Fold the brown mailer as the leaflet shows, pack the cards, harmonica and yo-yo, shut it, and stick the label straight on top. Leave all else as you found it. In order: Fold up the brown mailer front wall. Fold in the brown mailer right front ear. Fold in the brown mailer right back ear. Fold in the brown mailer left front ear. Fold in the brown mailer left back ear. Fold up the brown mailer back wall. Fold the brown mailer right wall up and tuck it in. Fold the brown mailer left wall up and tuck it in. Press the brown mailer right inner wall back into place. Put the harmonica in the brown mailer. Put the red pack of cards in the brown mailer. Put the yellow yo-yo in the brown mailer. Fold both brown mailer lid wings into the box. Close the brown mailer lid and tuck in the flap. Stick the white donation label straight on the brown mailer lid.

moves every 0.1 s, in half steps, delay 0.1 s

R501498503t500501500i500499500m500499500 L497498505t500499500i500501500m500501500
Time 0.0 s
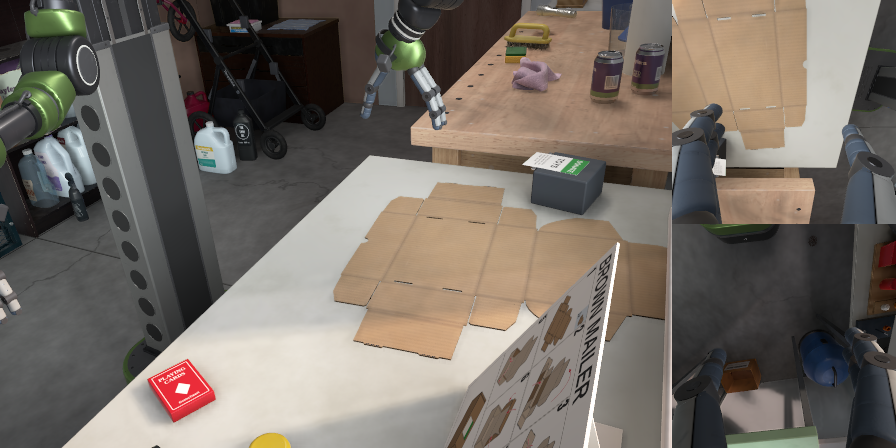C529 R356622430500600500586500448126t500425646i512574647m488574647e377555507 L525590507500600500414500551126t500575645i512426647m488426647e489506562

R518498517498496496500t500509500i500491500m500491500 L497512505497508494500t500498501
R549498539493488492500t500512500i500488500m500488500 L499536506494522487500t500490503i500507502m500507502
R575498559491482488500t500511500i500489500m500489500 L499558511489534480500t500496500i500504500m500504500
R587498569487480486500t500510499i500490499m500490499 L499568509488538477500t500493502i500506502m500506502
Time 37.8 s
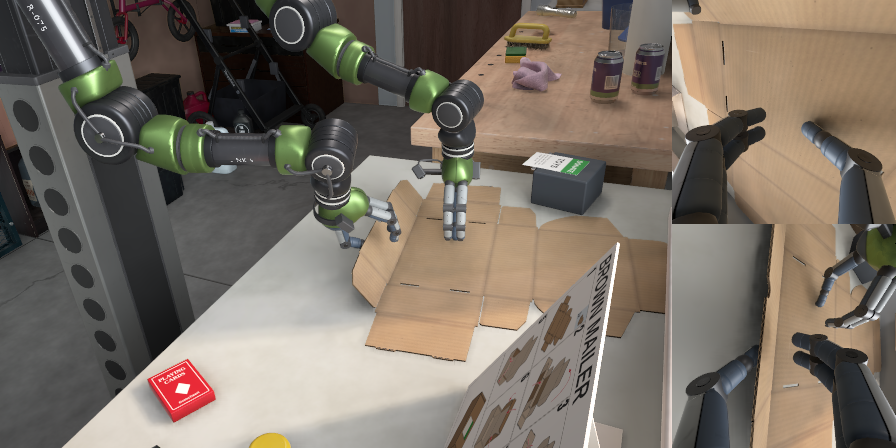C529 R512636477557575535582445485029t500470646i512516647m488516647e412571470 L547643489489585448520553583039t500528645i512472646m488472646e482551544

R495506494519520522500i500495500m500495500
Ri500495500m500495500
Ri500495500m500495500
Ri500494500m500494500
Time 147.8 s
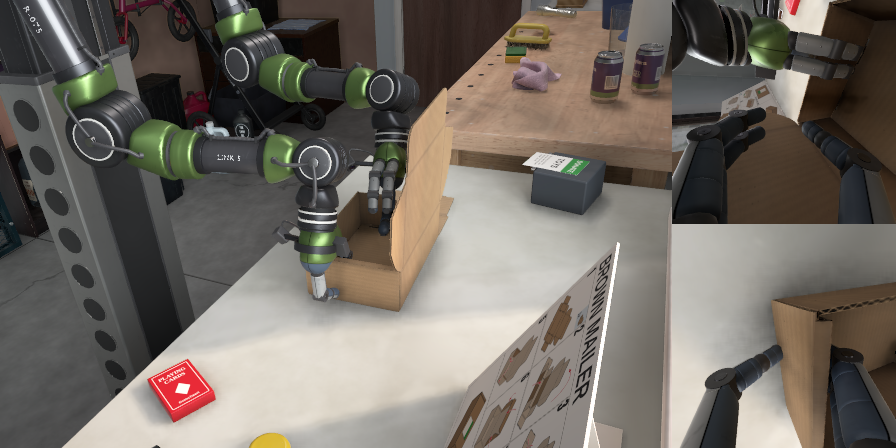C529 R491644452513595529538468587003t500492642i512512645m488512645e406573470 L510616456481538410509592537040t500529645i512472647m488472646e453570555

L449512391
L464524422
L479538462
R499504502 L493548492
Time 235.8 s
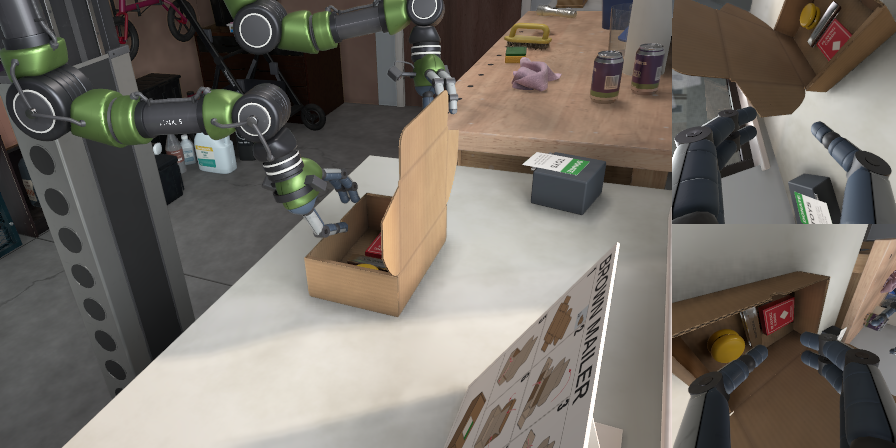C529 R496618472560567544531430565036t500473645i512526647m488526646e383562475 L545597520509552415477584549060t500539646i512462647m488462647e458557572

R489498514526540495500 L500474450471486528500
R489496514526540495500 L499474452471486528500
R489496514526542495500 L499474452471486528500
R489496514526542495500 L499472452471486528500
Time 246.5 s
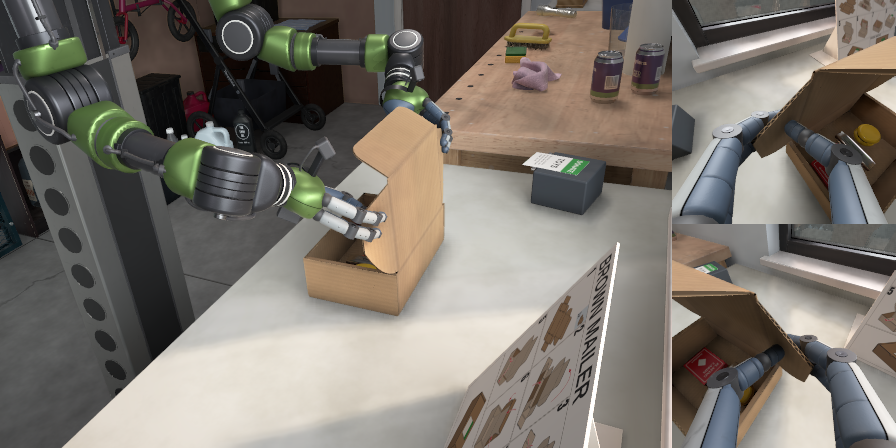C529 R508604436585552510516493402001t500492643i512506645m488515646e396561466 L540604503543552427412507453002t500509643i512494645m488485646e448560572

R496498502 Li500510496
L499496502t500489495
R496498502
R496498502 L499496502
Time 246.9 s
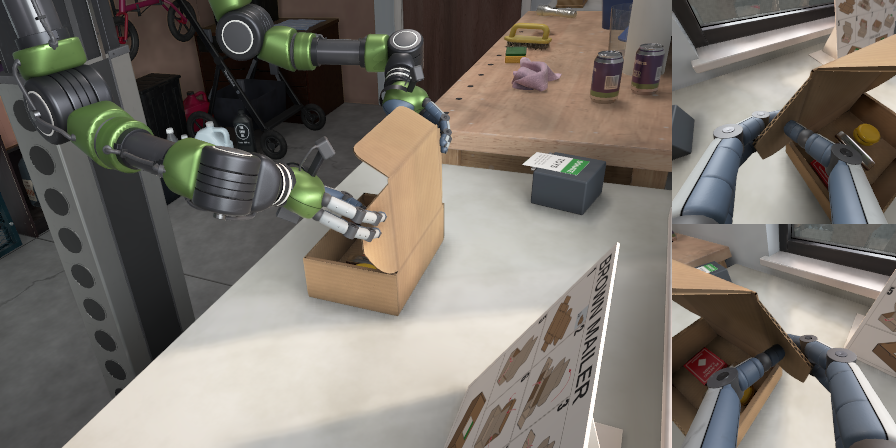C529 R507604436585552510516493402001t500492643i512507645m488515646e396561466 L540604503543552427412507453002t500509643i512495645m488485646e448560572

hold
hold
R489500512493506500500 L486500502502492494500
R482502524488512499500 L473502499506486489500
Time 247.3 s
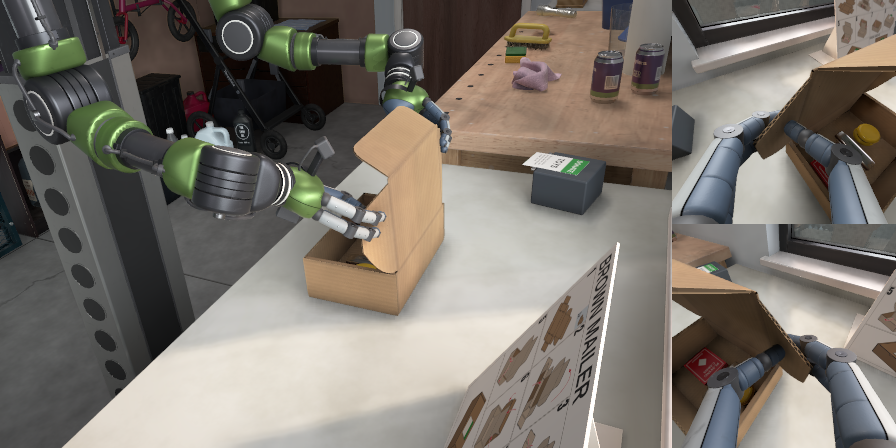C529 R507604436585552510516493402001t500493643i512507645m488515646e395561466 L540604503544552427412507453002t500509643i512495645m488485646e448560572

R479504534490520497500 L462502497504478491500
R481500541494524498500t500508497i500490496m500487495 L459500491502474494500
R489500544500528497500 L460500483498470499500t500491496i500512494
R498500546501528498500t500506498i500487494 L465500476497470500500
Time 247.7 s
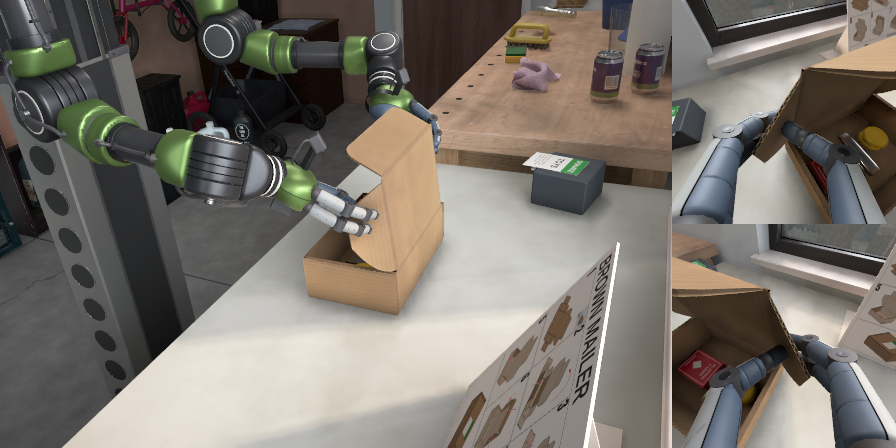C529 R504604441585552495502487401000t500495642i512509646m488512645e386562474 L535604502556552435421512441000t500505641i512492646m488487645e435562574

R506500545504528498500i500485493m500492496 L469500469497470500500t500494498i500516493
R509502542502526497500i500483492m500495498 L471500468496472499500i500517492m500508498
R495508536496518485500i500482492m500497499 L466506479490480487500i500518491m500505499
R477516533489508472500t500508496i500484493m500499500 L460514497485490474500t500492496m500502499
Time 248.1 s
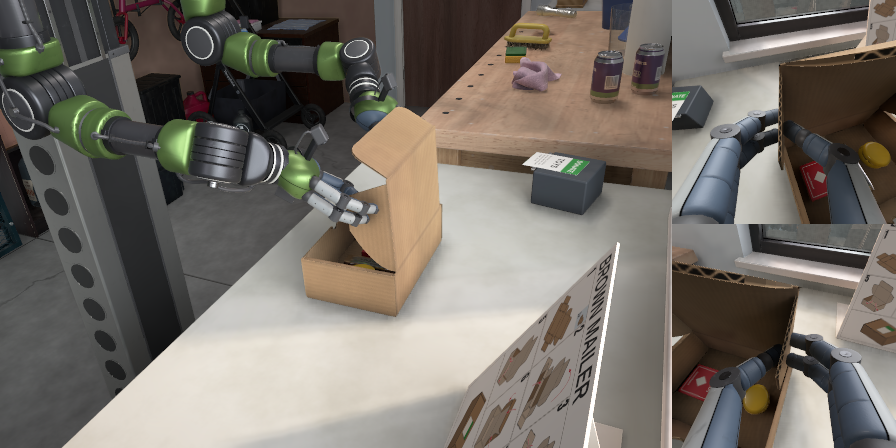C529 R505604446585551483487489401000t500494643i512513647m488508643e380562477 L531604499566551444431511429000t500506643i512489647m488491644e429562576

R464524531483502462500i500482493 L456522509481498463500i500519492m500501500
R461530528479498459500 L456528515481502458500i500519492
R464534525479498459500 L459532514480502457500m500501500
R466538522479498459500i500479491 L462536514480502457500t500492496i500520491
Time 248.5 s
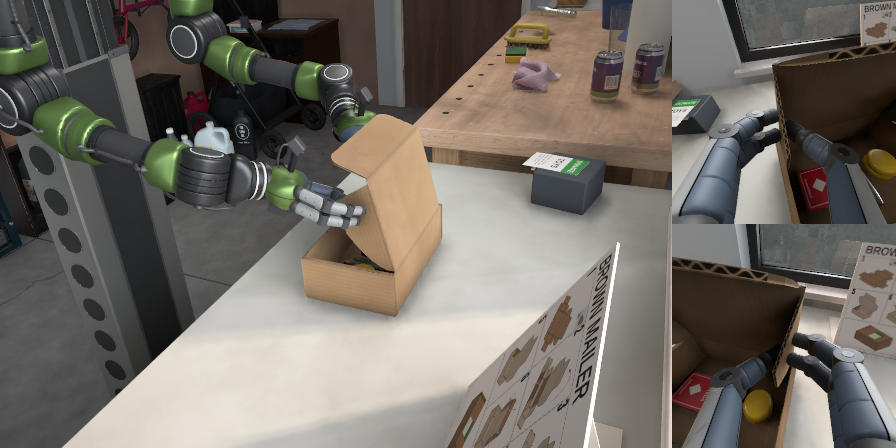C529 R500608450593530477482483403001t500494643i512516648m488509644e372561481 L525607500576530442436517425000t500506643i512488647m488491645e420562580

R468542519479498459500 L465540513480502457500
R470544517479498459500 L468542513483502457500i500521490
R472546517479498459500 L470544513483502457500m500501500
R478544513480498460500 L474542511483500460500
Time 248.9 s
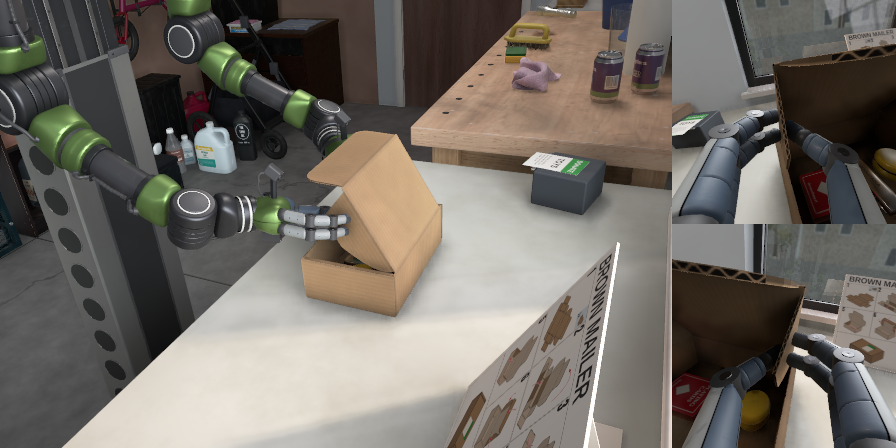C529 R495614453597504475477477406001t500494643i512515647m488509644e371561481 L520613503580503440441523423000t500506643i512488647m488491645e419561580

R484530508485500471500t500507497i500478491 L484530508487500470500i500520491
Ri500477490m500499500 Li500521490
R496506505i500475488 Li500523489m500499500
hold
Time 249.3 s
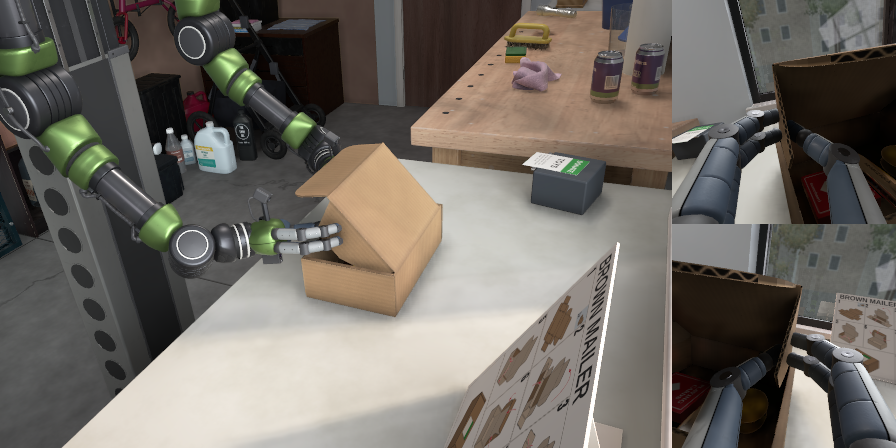C529 R492618453596486475472474407000t500494643i512514647m488509644e378562478 L518617504579486440445526421000t500507643i512489647m488491645e425562577

L497502500t500493496i500522489m500506497
Ri500476489
Lt500496498i500511495m500502499
Ri500477489 Lt500499500i500500501m500498501
Lt500501500i500498500m500496501
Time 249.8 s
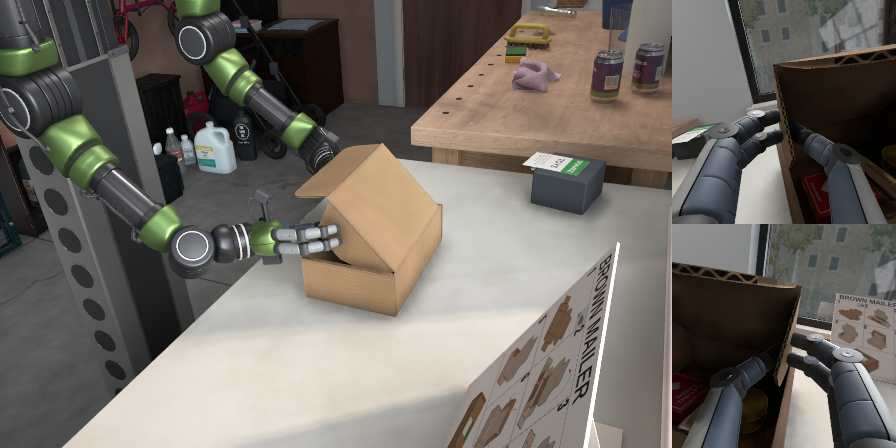C529 R492618453596486475472474407000t500494644i512514647m488509644e378562478 L518618504579486440445526421001t500508643i512488647m488493644e425562577

Ri500476489 Lt500502500i500497500m500495501
Ri500475488 Lt500504500i500497500m500495501
Lt500509501i500493500m500491501
Lt500518502i500484499m500482501
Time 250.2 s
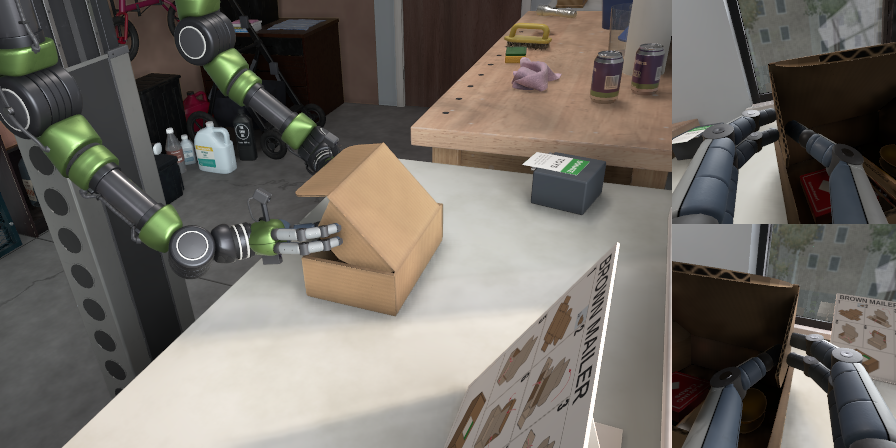C529 R492618453596486475472474407000t500494644i512513647m488509644e378562478 L517618504579486440445527421009t500511643i512483647m488487645e425562577

Lt500525502i500476498m500475501
Lt500521501m500481501
Li500490499
Li500499500
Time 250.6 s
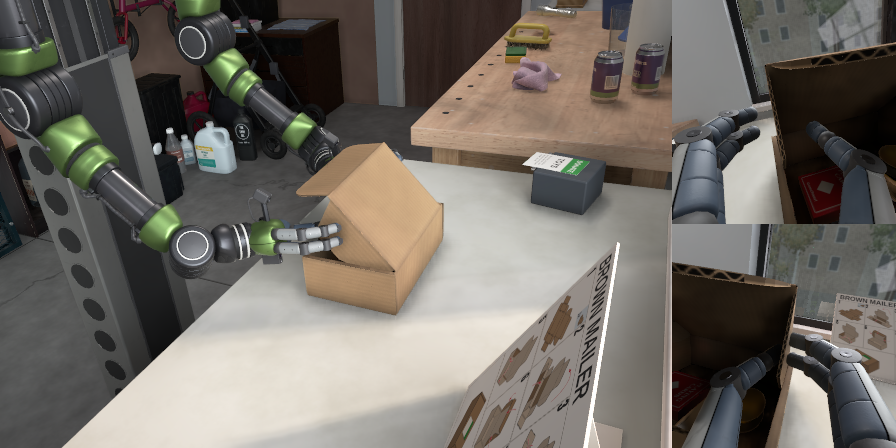C529 R492618454596486475473474407000t500494644i512512646m488509644e378562478 L517618504579486440445527421058t500537645i512460646m488464647e426562577

hold
Ri500476488m500500501
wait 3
L498498503
L496498505
L483498512
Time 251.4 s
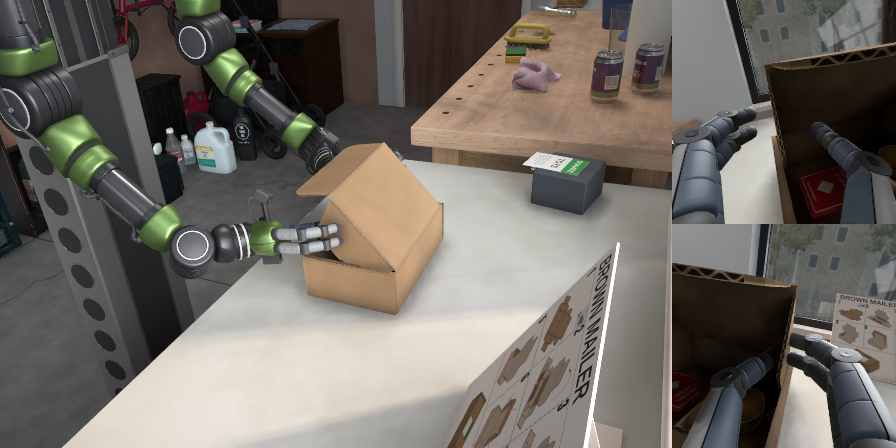C529 R492618454596486475473474407000t500494644i512512646m488509645e378562478 L517618504579486440445527421059t500539645i512462646m488463647e425562577

L462496524
L443494532
L434494538
L445494533504506495500
